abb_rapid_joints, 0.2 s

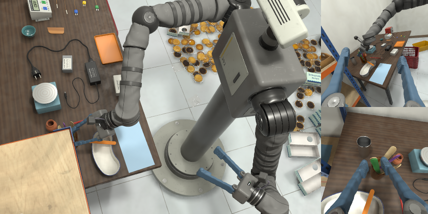R joints 95 -5 -118 76 -156 74 63, 696 108 132, 78 2 -63, 23 -94 25, 33. L joints -14 14 72 141 -96 117 -99, 265 326 317, 64 -76 -7, -71 -56 -42, 124. Camera 648 573 1330, -23 -41 -89, -97 20 16
T_ROB_R: MoveAbsJ [94.5,-4.7,-118.1,75.8,-155.7,73.7,63.4], vmax, fine, tool0;
T_ROB_R: g_MoveTo 32.7;
T_ROB_L: MoveAbsJ [-14.3,14.0,71.6,141.0,-95.9,117.0,-99.1], vmax, fine, tool0;
T_ROB_L: g_MoveTo 124.0;

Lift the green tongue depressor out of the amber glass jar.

T_ROB_R: MoveAbsJ [94.5,-4.4,-118.0,75.9,-155.6,73.2,63.2], vmax, fine, tool0;
T_ROB_R: g_MoveTo 13.7;
